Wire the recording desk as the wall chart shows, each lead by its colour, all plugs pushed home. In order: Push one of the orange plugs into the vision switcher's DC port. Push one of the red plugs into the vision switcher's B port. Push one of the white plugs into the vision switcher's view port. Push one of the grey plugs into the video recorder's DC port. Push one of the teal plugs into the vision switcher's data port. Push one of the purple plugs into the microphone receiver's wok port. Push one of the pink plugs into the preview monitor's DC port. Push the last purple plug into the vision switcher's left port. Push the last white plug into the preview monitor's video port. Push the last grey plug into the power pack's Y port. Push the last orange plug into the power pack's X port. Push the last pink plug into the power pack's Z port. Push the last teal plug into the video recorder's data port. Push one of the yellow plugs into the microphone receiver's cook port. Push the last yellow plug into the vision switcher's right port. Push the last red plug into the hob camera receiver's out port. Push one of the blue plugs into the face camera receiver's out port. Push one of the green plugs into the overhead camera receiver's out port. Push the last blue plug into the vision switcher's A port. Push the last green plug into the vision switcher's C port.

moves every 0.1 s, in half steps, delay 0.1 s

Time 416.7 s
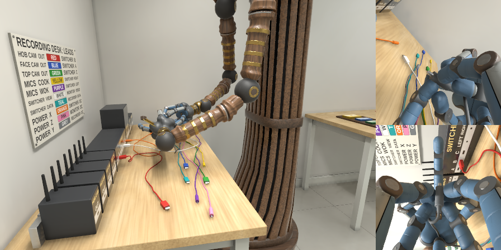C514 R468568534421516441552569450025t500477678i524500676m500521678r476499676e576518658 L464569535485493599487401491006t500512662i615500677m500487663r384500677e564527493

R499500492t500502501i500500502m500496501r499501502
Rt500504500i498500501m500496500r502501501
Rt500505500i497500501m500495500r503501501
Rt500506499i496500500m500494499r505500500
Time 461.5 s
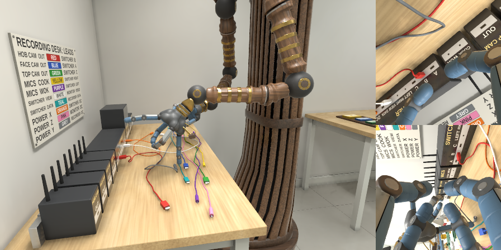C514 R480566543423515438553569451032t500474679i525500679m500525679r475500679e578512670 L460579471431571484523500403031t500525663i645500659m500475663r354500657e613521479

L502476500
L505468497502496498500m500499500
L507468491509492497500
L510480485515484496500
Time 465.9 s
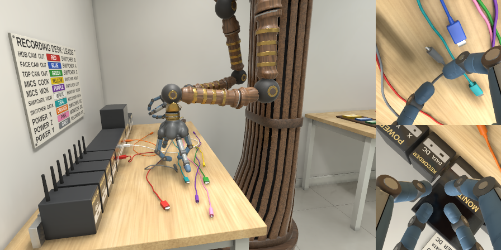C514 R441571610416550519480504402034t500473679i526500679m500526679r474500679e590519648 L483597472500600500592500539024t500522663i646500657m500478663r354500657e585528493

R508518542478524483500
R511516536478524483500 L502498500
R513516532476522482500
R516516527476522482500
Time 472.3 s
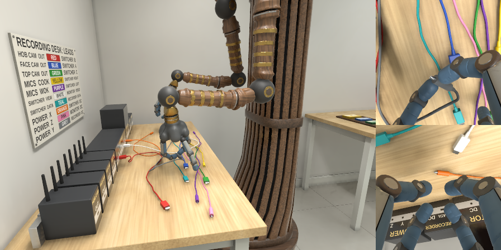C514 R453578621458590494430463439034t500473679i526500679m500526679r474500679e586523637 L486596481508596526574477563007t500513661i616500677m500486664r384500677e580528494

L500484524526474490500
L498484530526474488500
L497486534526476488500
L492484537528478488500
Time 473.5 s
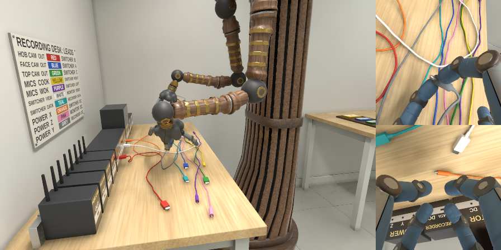C514 R453578621458590494430463439034t500473679i526500679m500526679r474500679e586523637 L479583509505559581525421556007t500513661i616500677m500486664r384500677e571528492

L483476548531486484500
L483476546533486485500
Ri499500500m500499500r501500500 L483476546533484485500
R497502504508498503500t500503499i494500498m500495498r505500498 L481476544533486485500
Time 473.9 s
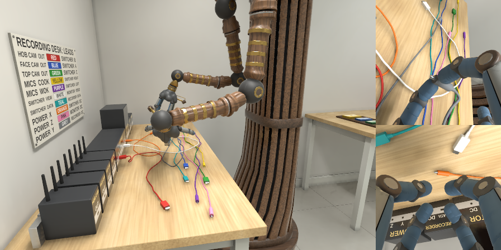C514 R453578621458590494430463439034t500473679i526500679m500526679r474500679e586523637 L475577520502538592509408538007t500513661i616500677m500486664r384500677e569528492

R495508509517496507500t500501500i499500500m500499500r501500500 L484476540533486485500
R490510513527494512500 L483478536532486487500
R486506514532492515500 L481480536532486487500
R485502508532490517500 L479484531532486489500
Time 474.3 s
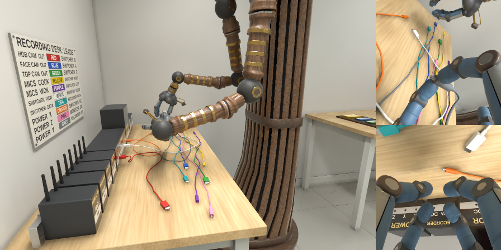C514 R451579624452588506434469431031t500475679i524500679m500525679r476500679e587522638 L470572529495515599495401515007t500513661i616500677m500486664r384500677e567527492

R485498504532488517500 L480488527532486491500
R486492500532486517500e505496519 L483492518525486494500
R484488496530484519500 L488496510517490496500
R485486490527484520500 L495498503509494497500
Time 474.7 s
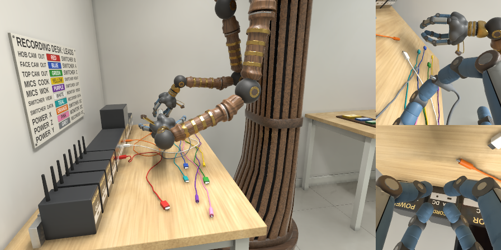C514 R446578625439577521447480418031t500475679i525500679m500525679r475500679e588521642 L465569534486494599487401492007t500513661i616500677m500486664r384500677e565527492

R486484484528482518500
R487482476528480518500
R488480474525480520500 L502500500
R491480468523478520500
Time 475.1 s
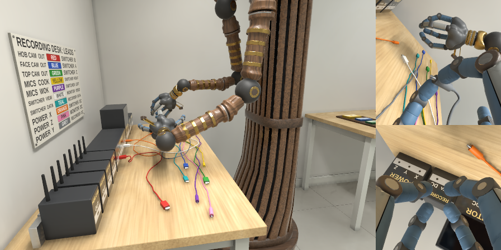C514 R443574621428564525459490409031t500475679i525500679m500525679r475500679e589521643 L464569534484493599487401491007t500513661i616500677m500486664r384500677e565527492

R493478463524476518500
R496478457522476517500
R499478455521476519500
R501478450521474519500
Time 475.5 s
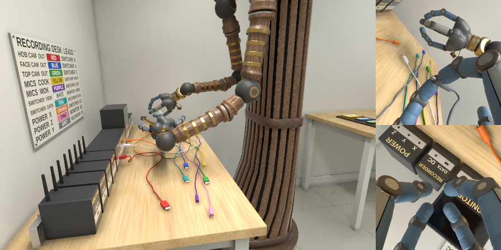C514 R440569613416550521477502403031t500475679i525500679m500525679r475500679e590520646 L464569535484493599487401491007t500513661i616500677m500486664r384500677e565527492

R504478446522474517500
R509482443520472517500
R511482441518472517500
R517484438518472515500e497494522
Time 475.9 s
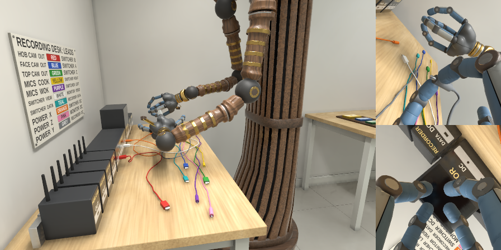C514 R441565600407536510495517401031t500475679i525500679m500525679r475500679e591518649 L464569534484493599487401491007t500513661i616500677m500486664r384500677e565527492

R520486434518470515500e494494523
R524488435518470515500e495492519
R530490434518470515500e495492518
R535492430518470515500e495494521
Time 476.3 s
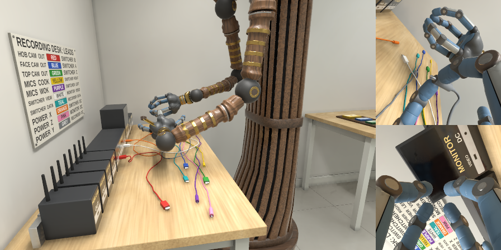C514 R446561583403525492516533407031t500475679i525500679m500525679r475500679e590516654 L464569535484493599487401491007t500513661i616500677m500486664r384500677e565527492

R537496431516470515500
R543498432516468513500
R547500432516468513500
R550504433516468513500
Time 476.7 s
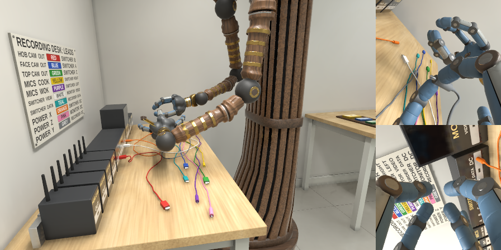C514 R455561567405518472533547418031t500475679i525500679m500525679r475500679e589515659 L464569534484493599487401491007t500513661i616500677m500486664r384500677e565527492

R554506435516468513500
R560508438517468511500
R564512439517468511500
R565514443517468511500 Lt500494495m501509494
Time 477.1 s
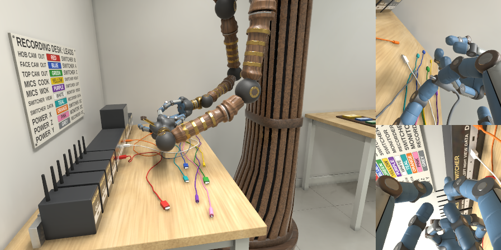C514 R466562554412515455544558432031t500475679i525500679m500525679r475500679e586514663 L464569534484493599487401491007t500513661i616500677m500486664r384500677e565527492

R567516447517468511500
R555514458513474508500
R541510472509482505500
R522504487
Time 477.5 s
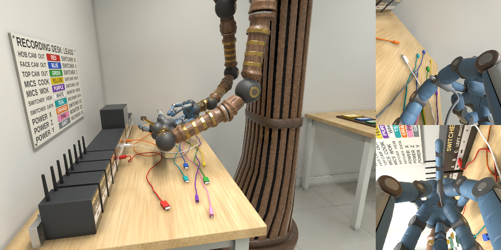C514 R479566544421515440552568449031t500475679i525500679m500525679r475500679e581513668 L464569535484493599487401491007t500513660i616500677m501486664r384500677e565527492

hold
hold
hold
hold
R488502496498492500500
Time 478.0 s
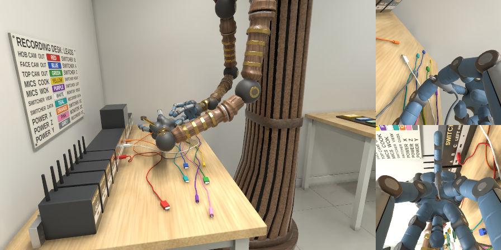C514 R480566543423515438553569451031t500475679i525500679m500525679r475500679e580512669 L464569534484493599487401491007t500513660i616500677m501486664r384500677e565527492

R477504493498484500500
R469506489498482502500
R467504489496484501500 Lt500495497m499509494
R474504484498490500500
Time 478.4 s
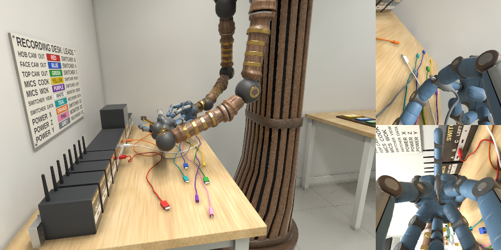C514 R476567541428514432557569455031t500475679i525500679m500525679r475500679e571512672 L464569535484493599487401491007t500513660i616500677m501486664r384500677e565527492

R481502481500496500500
R485502482
R487500482
R494500487
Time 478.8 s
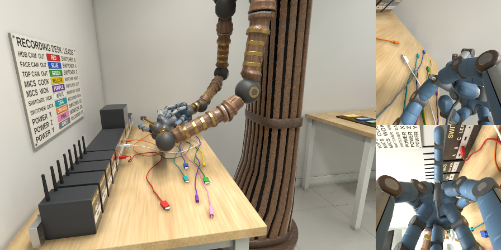C514 R470568537432513428559568457031t500475679i525500679m500525679r475500679e563513671 L464569535484493599487401491007t500513661i616500677m500486664r384500677e565527492

hold
hold
Rt500502500i497500500m500497500r503500500
R502498500t500504500i495500500m500495500r505500500
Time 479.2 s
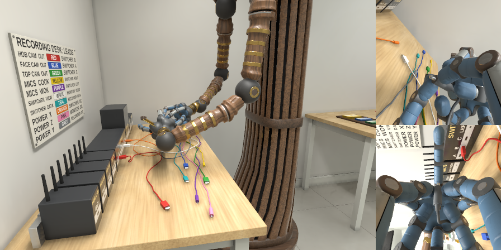C514 R469568536432513428559568457031t500475679i525500679m500525679r475500679e563514669 L464569534484493599487401491007t500513661i616500677m500486664r384500677e565527492

Rt500504500i494500500m500495500r505500500
Rt500504500i493500499m500495500r505500500
Rt500504500i492500499m500495500r505500500
Rt500504501i492500499m500495500r506500500
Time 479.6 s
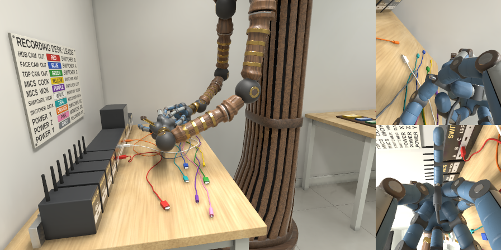C514 R469568536432514428559568457022t500479679i522500680m500520679r480500679e563514669 L464569534484493599487401491007t500513661i616500677m500486664r384500677e565527492

Rt500505500i491500498m500494500r501500499
Rt500505500i489500498m500494500
Rt500506500i488501497m500499499
Rt500503500i488501497
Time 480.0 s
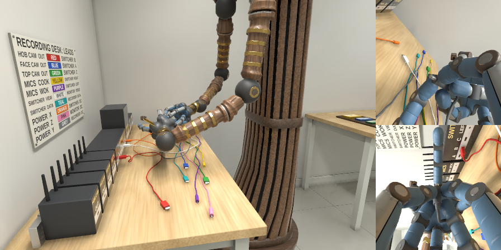C514 R469568536432514428559568457011t500485679i519499683m500515680r481500679e564514669 L464569534484494599487401491007t500513661i616500677m501486663r384500677e565527492

Rt500500499i486501497
Ri485501498
Ri484501496 Lt500494495m498507496
Rt500505498i486501491m500494497r506500497
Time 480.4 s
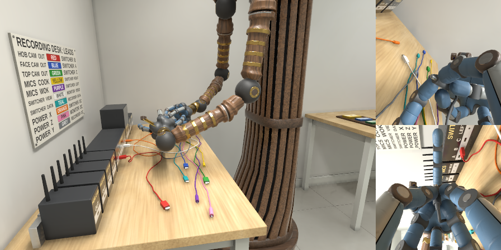C514 R469568536431514429559568457012t500486679i515499685m500517679r481500679e564514669 L464569534484494599487401492007t500514661i616500677m501487663r384500677e565527492

Rt500509496i482501487m500488494r512500494
Rt500511494i478501484m500484491r517500491
Rt500510495i479501486 Lt500493495m498505498
Rr515500492
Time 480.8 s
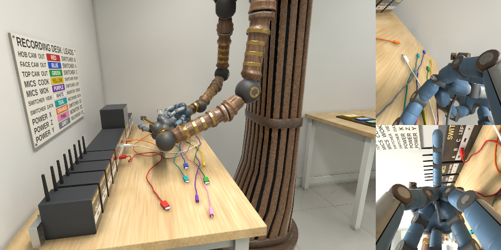C514 R469568537431514429559568457007t500488678i511499682m501514678r482500679e564514669 L464569534484494599487401492007t500514661i616500677m501488662r384500677e565527492

hold
hold
hold
hold
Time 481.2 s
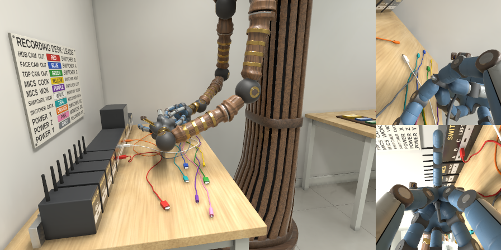C514 R469568537431514429559568457007t500488678i511499681m501514678r482500679e564514669 L464569534484494599487401492007t500514661i616500677m501487662r384500677e565527492

hold
Lt500492494m498505499
hold
hold
Rt500505497i489500494m499493496r507500496
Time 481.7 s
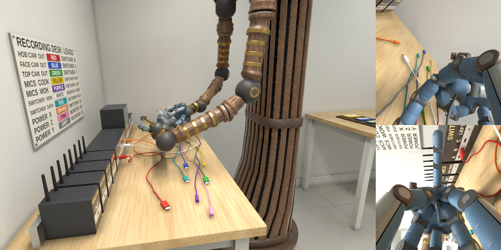C514 R469568537431514429559568457007t500488678i511499681m501514678r482500679e564514669 L464569534484494599487401492007t500514661i616500677m501487662r384500677e565527492

Rt500501500i499500500m500499500r501500500
Rt500499500i501500500m500501500r499500500
Rt500498500i501500500m500501500r499500500
Rt500498499i501501499m500502499r498500499
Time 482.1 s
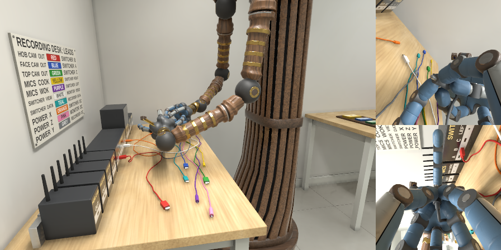C514 R469568537431514429559568457010t500487679i513498682m501516679r480500679e564514669 L464569534484494599487401492007t500513661i616500677m501487663r384500677e565527492

Rt500497499i502501498m500502499r498500499
Rt500493500i510502497m499508499r493500499
Ri512502496m499507500r494500500
Rt500495501i511503497m499504501r497500501
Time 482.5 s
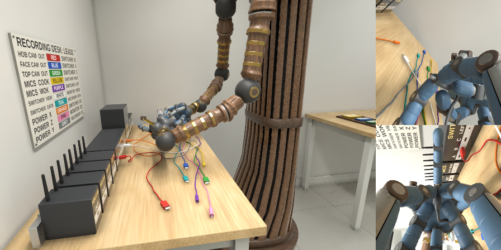C514 R469568536432514428559568457020t500481678i519498680m501521678r476500678e564514669 L464569534484494599487401492007t500512660i616500677m501486664r384500677e565527492

Ri508503498m500500501r501500501 Lm498508495
Ri504502499r503500500
Ri497500501m500499500r503500500
Ri495499502
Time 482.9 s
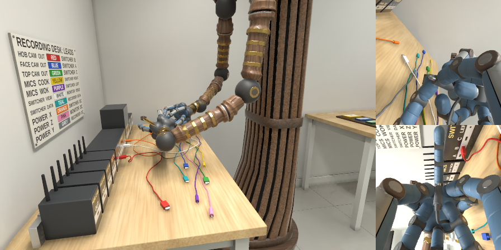C514 R469568536432513428559568457025t500478679i528501677m500522679r476500679e563514669 L464569535484493599487401491007t500512660i616500677m499485665r384500677e565527492

hold
Ri496499500r501500500
Ri496499500
hold
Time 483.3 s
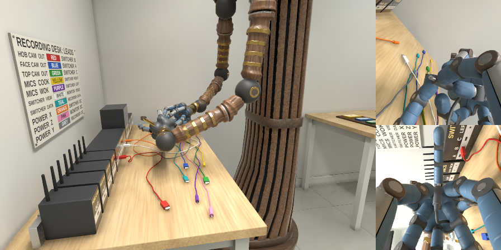C514 R469568536432514428559568457025t500478679i525500679m500522679r477500679e563514669 L464569534484493599487401491007t500512660i616500677m499485665r384500677e565527492

Ri496500499 Lm500509494
hold
R501498496t500502499i494500498m500498499r503500499
R501500494t500505498i490501496m500493497r507500497
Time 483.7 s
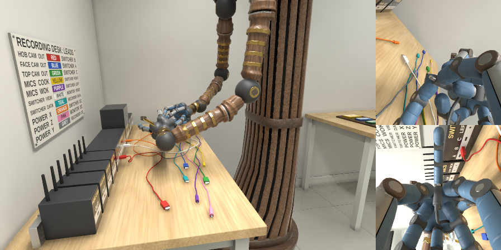C514 R469568536432514428559568457025t500478679i524499680m500522679r478500679e563514669 L464569534484493599487401491007t500512660i616500677m500486665r384500677e565527492

R501498492t500505500i492501499m500495500r505500500
hold
Rt500503501i492501499m500498502r498500501
R503498496t500504501i490501498m500496501r497500500
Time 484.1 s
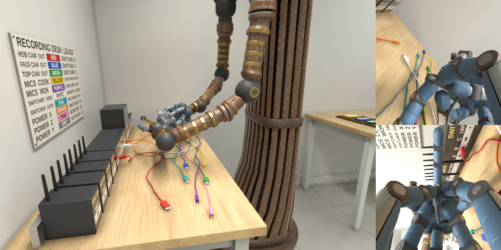C514 R469568535432514428559568457015t500483679i522499681m500518679r482500679e564515668 L464569534484494599487401492007t500512660i616500677m500486664r384500677e565527492

Rt500505500i489501497m500495500
Rt500500499i488501497m500494500
Rt500499499i488501497m500498499
Ri487501496
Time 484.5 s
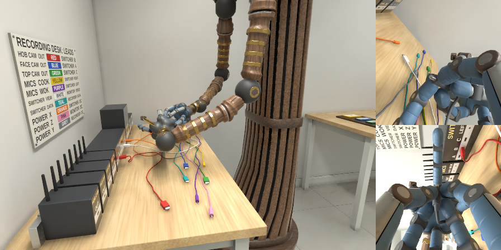C514 R469568536431514429559568457010t500485679i519498683m500515681r479500679e564515668 L464569534484494599487401492007t500513660i616500677m500486663r384500677e565527492

Rt500502499i490502495m500495498r502500499
Rt500506497i485502491m500490495r507500496
Rt500509495i480502488m500484492r513500493
Rt500510494i476502486m500483490r515500492
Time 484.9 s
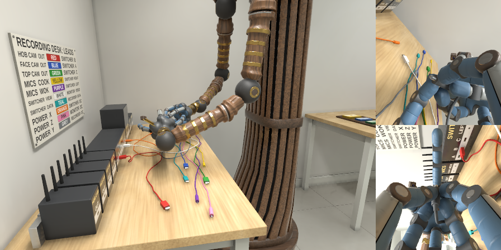C514 R469569536431514429559568457008t500485678i517498682m500513679r480500678e564515668 L464569534484494599487401492006t500513660i616500677m500487663r384500677e565527492

Rt500510495i477502487r513500493 Lt500494496m499506497
Ri479503488r512501494
Rm501483490
hold
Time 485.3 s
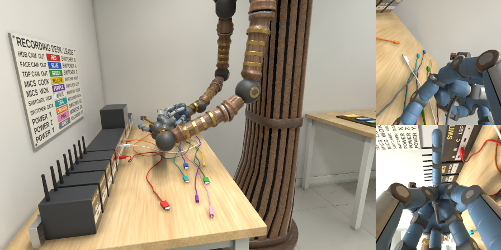C514 R469569536431514429559568457007t500486678i515498681m500512679r481500678e564515668 L464569534484494599487401492007t500513661i616500677m500487662r384500677e565527492

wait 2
Lt500496497m499503499
Lt500500499m500501500
Lt500501500m500499500
Lt500501500m500498500
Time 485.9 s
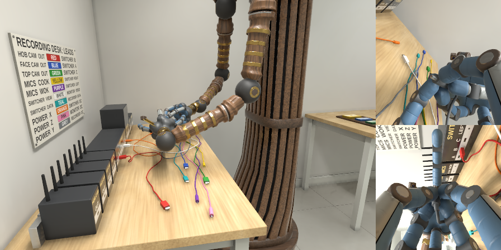C514 R469568536431514429559568457007t500486678i512497680m500512679r482500677e564515668 L464569534484494599487401492008t500516661i616500677m501488661r384500677e565527492

Ri483503490r512500494 Lt500501500m499496501
Lt500502500m499495502
Lt500508501i513500494m499488503r488500494
Lt500509501i520500489m499486504r483500491
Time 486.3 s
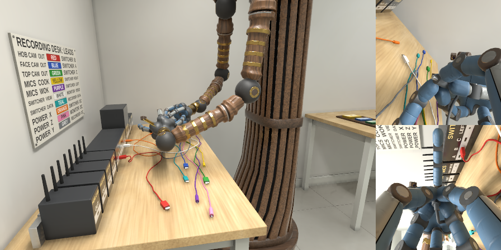C514 R469568536431514429559568457007t500486678i510497679m501512679r482500678e564515668 L464569534484494599487401491011t500517661i616500677m501487659r384500676e565527492

Lt500509502i522500486m499485505r483500490
Lt500502501i514500490m499487506r484500489
Rt500508496i487502493m500486492r511500495 Lt500498500i511500491m500499501r487500491
Rt500506496i490502494m500488493r509500496 Lt500497500i507500494m500504499r490500493
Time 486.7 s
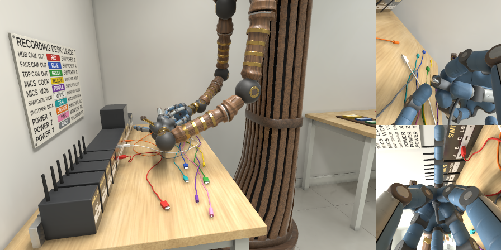C514 R469568535432514428559568457006t500486678i509498678m500512679r482500678e563515668 L464569535484493599487401491034t500526663i639500663m500472664r362500664e565527492

L503500490t500499499m500505497
L506500475t500501500i503500498m500502499r498500498
R499496496504504503500 L512502459499500504500t500499500
R493494493509508507500 L522504447497502508500t500500501r497500497
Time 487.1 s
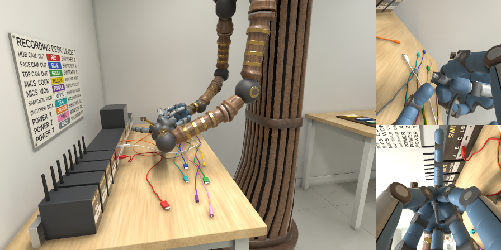C514 R469568535432514428559568457007t500486678i509498678m500512679r481500678e563515668 L465569531484493599487401491029t500525663i646500657m500476662r356500660e565527492

R487494494514514512500e543516458 L536506449490504515500t500499500
R475502502522518513500e541516454 L546506460484506524500
R465510517528518512500 L553508469479506529500
R455516532531518511500 L551508469477506529500
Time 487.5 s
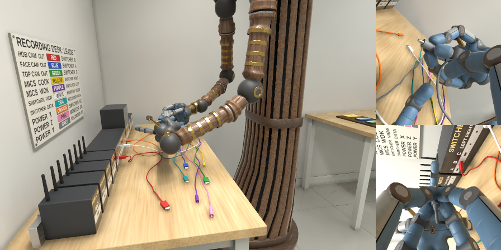C514 R463569536422517440546580462007t500486678i509498678m500512679r481500678e574519657 L474571520487502599504400502028t500524663i646500658m500476662r357500660e569528491

R449518545531518511500t500508496i487502493m500486492r511500494 L549506469477508529500
R445518555531516509500t500509495i486502491m500484491r513500493 L545506466476508529500
R440520564533516509500t500510495i485502491 L538506461474506526500
R437520571533514509500e492506487 L532504458474504524500
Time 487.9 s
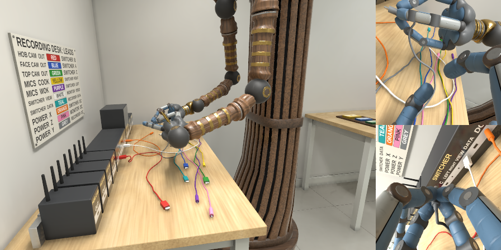C514 R452573546415523453538589475006t500486678i509497678m500512679r481500678e579520651 L483573513490516598523404518028t500524663i646500658m500476662r357500660e576528492

R438518576535512509500 L525502453472502524500
R442518580535510507500m500483490 L518500450470500522500
R443516585535508507500 L510498445471496520500
R447516587533506507500 L503498442471494520500
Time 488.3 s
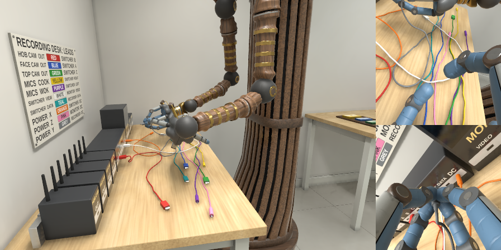C514 R438577564410528467530595497006t500486678i509498678m500512679r481500678e577521649 L488574502485535593539416538028t500524663i646500658m500476662r357500660e582528493

R450516590536504505500 L495498439469494518500
R454516592536502503500 L487494435467492517500
R458516593536500503500 L483492435467490517500
R464518596536498503500e474490537 L482492433467490515500
